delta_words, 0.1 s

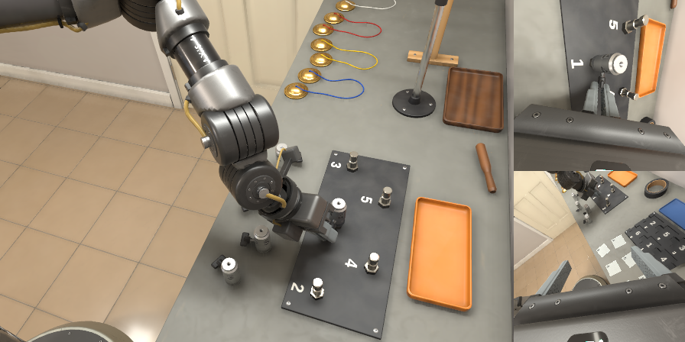R -249 400 -34, 38 64 67, 76 19 -62, 110. L 66 621 368, 56 83 2, 72 -47 -50, 8. Camera 658, -7 77 64, 100 9 0

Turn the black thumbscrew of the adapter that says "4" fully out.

R right 0 L left 7 down 1 away 5 tipaway 1 cw 8 open 1
